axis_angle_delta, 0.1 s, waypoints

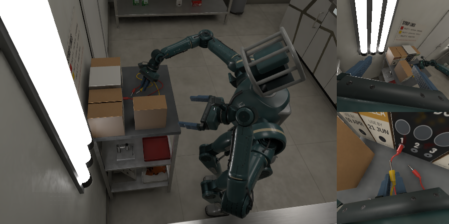R 596 -249 93, 38 40 -83, 73 -69 0, 14. L 386 224 471, 84 -37 -40, -36 -93 10, 110. Base. Camera 481 812 1178, -3 -63 -77, -100 -2 5

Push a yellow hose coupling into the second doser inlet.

right position: 2.0 -0.5 -1.5; rotation: 0.05 0.01 -1.00 17.1; gripper: 0.0
left position: 0.0 0.0 0.0
base: 0.0 0.0 0.0
